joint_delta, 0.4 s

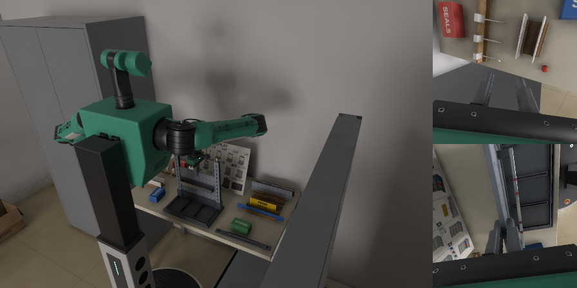R joints 81 26 -116 117 67 -67 8, 413 -66 225, 1 0 -100, -100 0 -1, 7. L joints 10 64 -44 121 34 -64 -38, 447 350 185, 35 -1 -94, -94 2 -35, 36. Torso joints 871. Base. Camera -706 -856 1149, 76 44 -48, 49 -87 -4

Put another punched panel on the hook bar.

R499500500498501500499515 L500500500501500500500500 B500500500
